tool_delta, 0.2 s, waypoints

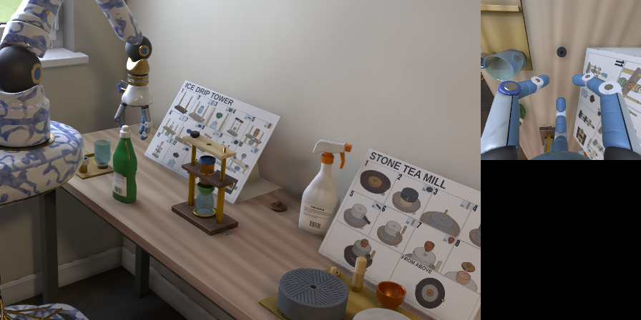R -252 638 1733, 1 100 -2, 97 0 23, 43, tips 0 -29 146, 26 14 146, -26 15 146. Base. Camera 1441, 3 37 93, 100 -8 0

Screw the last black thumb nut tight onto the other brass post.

R525491527500501469499t500500500i500500500m500500500 B500500500
